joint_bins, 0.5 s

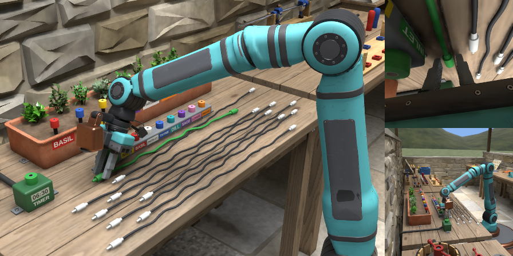R joints -21 7 110 34 58 -90, 633 339 822, -4 50 -87, -100 -7 0, 26. Camera -297 969 1527, 61 -65 -46, -72 -69 1

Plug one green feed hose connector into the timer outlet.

128 128 129 128 127 127 61
